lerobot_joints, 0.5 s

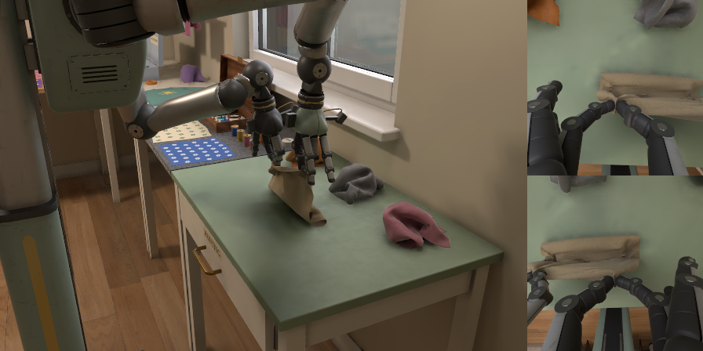R joints 101 16 -119 98 -62 11 -99, 491 -61 900, -7 3 -100, 0 -100 -2, 0, tips 0 -10 144, 23 88 141, 0 8 145, -23 78 145. L joints 14 11 -40 113 34 -110 98, 485 86 864, 19 -2 -98, 0 -100 2, 0, tips 0 10 144, 23 -77 145, 0 -8 145, -23 -88 140. Torso joints 771. Base. Camera -33 -996 1327, 38 84 -39, 91 -41 -1
{"right_j1.pos": 100.7, "right_j2.pos": 16.0, "right_j3.pos": -119.1, "right_j4.pos": 97.7, "right_j5.pos": -62.0, "right_j6.pos": 10.8, "right_j7.pos": -99.1, "right_grip.pos": 0, "right_thumb_x.pos": 0.0, "right_thumb_y.pos": -10.2, "right_thumb_z.pos": 143.6, "right_index_x.pos": 23.0, "right_index_y.pos": 88.1, "right_index_z.pos": 140.6, "right_middle_x.pos": 0.0, "right_middle_y.pos": 7.8, "right_middle_z.pos": 144.6, "right_ring_x.pos": -23.0, "right_ring_y.pos": 77.8, "right_ring_z.pos": 145.3, "left_j1.pos": 14.3, "left_j2.pos": 11.1, "left_j3.pos": -39.5, "left_j4.pos": 112.6, "left_j5.pos": 34.2, "left_j6.pos": -110.3, "left_j7.pos": 97.6, "left_grip.pos": 0, "left_thumb_x.pos": 0.0, "left_thumb_y.pos": 9.6, "left_thumb_z.pos": 144.0, "left_index_x.pos": 23.0, "left_index_y.pos": -77.2, "left_index_z.pos": 145.1, "left_middle_x.pos": 0.0, "left_middle_y.pos": -7.5, "left_middle_z.pos": 145.0, "left_ring_x.pos": -23.0, "left_ring_y.pos": -88.4, "left_ring_z.pos": 140.4, "t1.pos": 771.2, "forward.pos": 0.0, "left.pos": 0.0, "turn_left.pos": 0.0}

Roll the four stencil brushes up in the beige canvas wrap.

{"right_j1.pos": 98.2, "right_j2.pos": 11.5, "right_j3.pos": -121.3, "right_j4.pos": 83.1, "right_j5.pos": -61.9, "right_j6.pos": 18.3, "right_j7.pos": -107.7, "right_grip.pos": 0, "right_thumb_x.pos": 0.0, "right_thumb_y.pos": -7.0, "right_thumb_z.pos": 142.4, "right_index_x.pos": 23.0, "right_index_y.pos": 88.0, "right_index_z.pos": 140.0, "right_middle_x.pos": 0.0, "right_middle_y.pos": 2.7, "right_middle_z.pos": 142.4, "right_ring_x.pos": -23.0, "right_ring_y.pos": 77.5, "right_ring_z.pos": 145.5, "left_j1.pos": 17.1, "left_j2.pos": 6.4, "left_j3.pos": -35.2, "left_j4.pos": 103.9, "left_j5.pos": 33.6, "left_j6.pos": -109.9, "left_j7.pos": 92.7, "left_grip.pos": 0, "left_thumb_x.pos": 0.0, "left_thumb_y.pos": 5.3, "left_thumb_z.pos": 142.3, "left_index_x.pos": 23.0, "left_index_y.pos": -77.3, "left_index_z.pos": 145.0, "left_middle_x.pos": 0.0, "left_middle_y.pos": -1.7, "left_middle_z.pos": 142.7, "left_ring_x.pos": -23.0, "left_ring_y.pos": -88.7, "left_ring_z.pos": 140.4, "t1.pos": 771.2, "forward.pos": 0.0, "left.pos": 0.0, "turn_left.pos": 0.0}
